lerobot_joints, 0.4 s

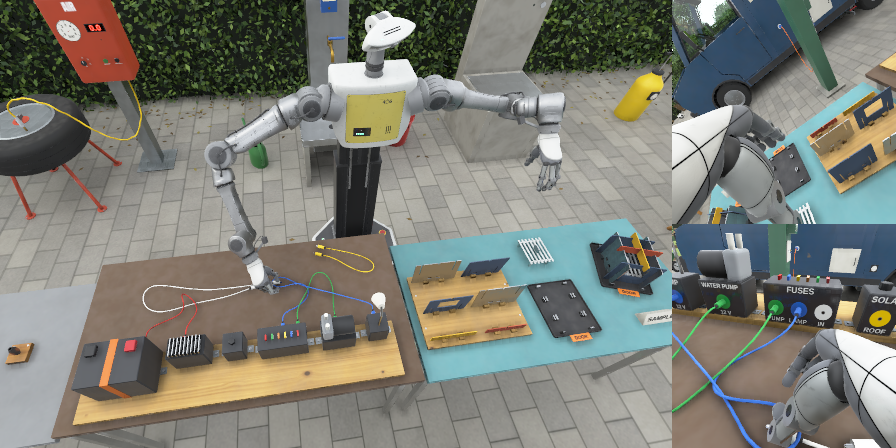R joints 14 71 -64 85 12 10 96, 526 -437 835, 3 55 -84, 100 -5 0, 11, tips 16 31 122, 18 71 123, 6 47 80, -11 43 71. L joints -9 73 37 134 76 -90 30, 441 509 1244, 0 0 -100, -100 0 0, 104, tips 9 10 133, 25 -112 135, 6 -113 135, -11 -113 131. Torso joints 865. Base. Camera 1230 -308 2114, -61 9 -79, 14 99 1
{"right_j1.pos": 14.3, "right_j2.pos": 71.3, "right_j3.pos": -63.5, "right_j4.pos": 85.2, "right_j5.pos": 11.9, "right_j6.pos": 10.3, "right_j7.pos": 95.9, "right_grip.pos": 11, "right_thumb_x.pos": 16.5, "right_thumb_y.pos": 31.2, "right_thumb_z.pos": 122.4, "right_index_x.pos": 18.0, "right_index_y.pos": 70.6, "right_index_z.pos": 123.4, "right_middle_x.pos": 6.3, "right_middle_y.pos": 47.1, "right_middle_z.pos": 79.9, "right_ring_x.pos": -10.6, "right_ring_y.pos": 43.5, "right_ring_z.pos": 71.0, "left_j1.pos": -9.3, "left_j2.pos": 72.6, "left_j3.pos": 36.5, "left_j4.pos": 134.2, "left_j5.pos": 75.6, "left_j6.pos": -89.9, "left_j7.pos": 30.5, "left_grip.pos": 100, "left_thumb_x.pos": 8.8, "left_thumb_y.pos": 9.9, "left_thumb_z.pos": 133.1, "left_index_x.pos": 24.9, "left_index_y.pos": -112.5, "left_index_z.pos": 134.8, "left_middle_x.pos": 6.5, "left_middle_y.pos": -112.6, "left_middle_z.pos": 135.3, "left_ring_x.pos": -11.4, "left_ring_y.pos": -113.3, "left_ring_z.pos": 131.3, "t1.pos": 864.7, "forward.pos": 0.0, "left.pos": 0.0, "turn_left.pos": 0.0}

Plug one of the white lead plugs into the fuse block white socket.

{"right_j1.pos": 15.1, "right_j2.pos": 71.3, "right_j3.pos": -65.0, "right_j4.pos": 83.7, "right_j5.pos": 12.0, "right_j6.pos": 12.1, "right_j7.pos": 95.8, "right_grip.pos": 11, "right_thumb_x.pos": 16.1, "right_thumb_y.pos": 31.4, "right_thumb_z.pos": 122.3, "right_index_x.pos": 18.1, "right_index_y.pos": 70.5, "right_index_z.pos": 122.9, "right_middle_x.pos": 6.2, "right_middle_y.pos": 47.1, "right_middle_z.pos": 79.7, "right_ring_x.pos": -10.6, "right_ring_y.pos": 44.1, "right_ring_z.pos": 70.8, "left_j1.pos": -9.3, "left_j2.pos": 72.6, "left_j3.pos": 36.6, "left_j4.pos": 134.2, "left_j5.pos": 75.6, "left_j6.pos": -89.9, "left_j7.pos": 30.5, "left_grip.pos": 100, "left_thumb_x.pos": 8.8, "left_thumb_y.pos": 9.9, "left_thumb_z.pos": 133.1, "left_index_x.pos": 24.9, "left_index_y.pos": -112.5, "left_index_z.pos": 134.8, "left_middle_x.pos": 6.5, "left_middle_y.pos": -112.6, "left_middle_z.pos": 135.3, "left_ring_x.pos": -11.4, "left_ring_y.pos": -113.3, "left_ring_z.pos": 131.3, "t1.pos": 864.7, "forward.pos": 0.0, "left.pos": 0.0, "turn_left.pos": 0.0}
